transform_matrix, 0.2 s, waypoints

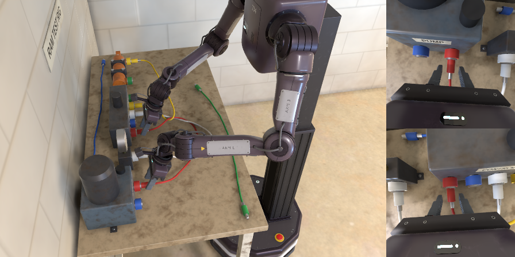R 542 -60 65, 42 0 -91, 1 -100 0, 40. L 543 230 68, 42 0 -91, -1 -100 0, 40. Base. Camera 513 1065 1088, -12 -72 -68, -99 17 -1
right matrix: 0.908 0.005 0.419 0.542 0.005 -1.000 0.001 -0.060 0.419 0.002 -0.908 0.065; gripper: 0.040
left matrix: 0.907 -0.006 0.421 0.543 -0.006 -1.000 -0.001 0.230 0.421 -0.001 -0.907 0.068; gripper: 0.040
base: 0.000 0.000 0.000

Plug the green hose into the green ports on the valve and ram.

right matrix: 0.908 -0.012 0.418 0.527 -0.010 -1.000 -0.008 -0.063 0.418 0.003 -0.909 0.092
left matrix: 0.905 0.037 0.423 0.518 0.034 -0.999 0.015 0.234 0.424 0.001 -0.906 0.097
